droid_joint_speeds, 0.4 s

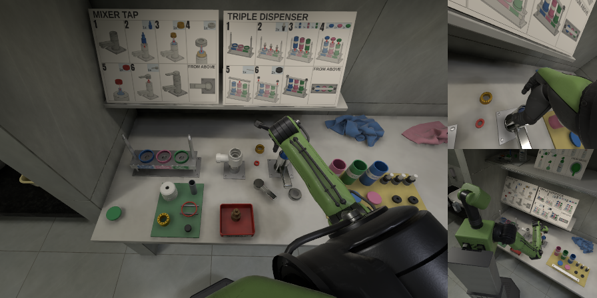R joints 6 33 96 -81 68, 489 -440 144, 9 1 -100, 45 -89 3, 33, tips 15 14 124, 15 80 126, 6 44 74, -10 40 66. Torso joints 880. Base. Head -25 53. Camera 117 -32 787, 55 -25 -80, -42 -91 0

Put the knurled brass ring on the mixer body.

[0.20, -0.18, -0.44, 0.51, -1.23, 0.65, 0.000, 0.000, 0.000, 0.000, 0.000, 0.000, 0.000, 0.000, 0.000, 0.000, 0.000, 0.000, 0.000, 0.000, 0.000, 0.000, 0.00, 0.00]
